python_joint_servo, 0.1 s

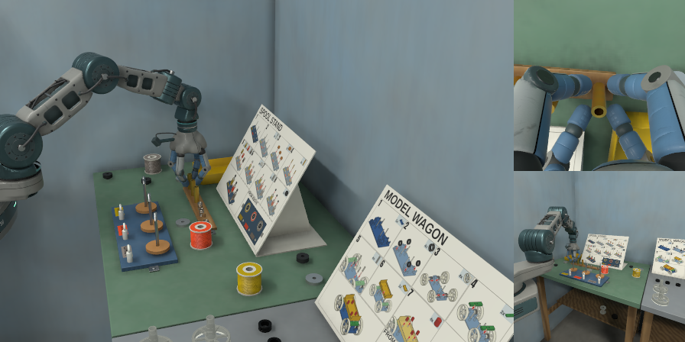R joints -9 -26 52 67 0 61 -28, 633 305 843, 0 0 -100, 47 88 0, 30, tips 0 -24 157, 25 0 157, 0 25 157, -25 0 157. Torso joints 570. Base. Camera 699 -1315 1544, 8 92 -39, 100 -9 0
arm.servo_j([-0.149, -0.451, 0.911, 1.173, -0.004, 1.060, -0.481])
arm.gripper.move(0.030)
arm.move_thumb(0.000, -0.024, 0.157)
arm.move_index(0.025, 0.000, 0.157)
arm.move_middle(0.000, 0.025, 0.157)
arm.move_ring(-0.025, 0.000, 0.157)
torso.move(0.570)
base.move(0.000, 0.000, 0.000)

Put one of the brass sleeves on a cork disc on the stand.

arm.servo_j([-0.145, -0.455, 0.919, 1.185, -0.004, 1.036, -0.481])
arm.gripper.move(0.031)
arm.move_thumb(0.000, -0.025, 0.158)
arm.move_index(0.026, 0.000, 0.158)
arm.move_middle(0.000, 0.025, 0.158)
arm.move_ring(-0.026, 0.000, 0.157)
